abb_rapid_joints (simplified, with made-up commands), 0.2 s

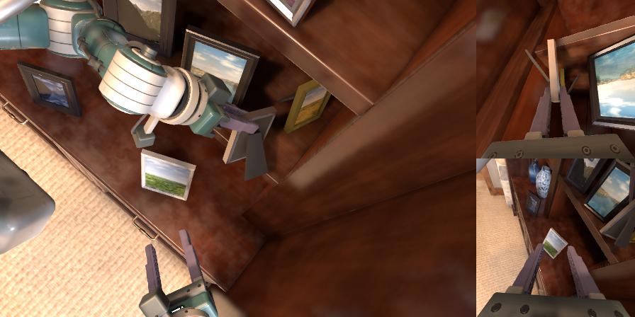R joints 58 40 -52 91 -72 78 -74, 350 -45 450, -12 75 -64, 93 32 20, 45. L joints 60 24 -45 108 25 -104 75, 481 135 506, 70 7 -71, -36 89 -27, 14. Torso joints 622. Camera 352 -85 1048, 19 28 -94, 98 -9 17
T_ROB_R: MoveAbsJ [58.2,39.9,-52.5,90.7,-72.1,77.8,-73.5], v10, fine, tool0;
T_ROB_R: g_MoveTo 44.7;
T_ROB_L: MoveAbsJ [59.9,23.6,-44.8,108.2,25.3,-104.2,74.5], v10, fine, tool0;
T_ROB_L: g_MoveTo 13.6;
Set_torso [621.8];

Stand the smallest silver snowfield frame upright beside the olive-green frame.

T_ROB_R: MoveAbsJ [58.3,39.8,-52.5,90.5,-72.1,78.0,-73.6], v10, fine, tool0;
T_ROB_L: MoveAbsJ [68.0,15.4,-53.8,92.5,16.3,-108.9,74.0], v400, fine, tool0;
T_ROB_L: g_MoveTo 0.0;
